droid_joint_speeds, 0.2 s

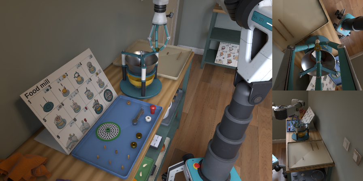R joints 53 95 -52 123 -87 89 122, 322 -394 215, 0 0 -100, 6 100 0, 26, tips 0 -19 199, 19 2 199, -13 15 199. Torso joints 450. Base. Camera 574 624 717, -11 -79 -61, -99 13 1

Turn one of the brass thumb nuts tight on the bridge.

[0.00, 0.00, 0.00, 0.00, 0.00, 0.00, 0.00, 0.79, 0.000, -0.030, 0.000, 0.033, 0.035, 0.001, -0.027, 0.004, 0.000, 0.000, 0.000, 0.000, 0.00]
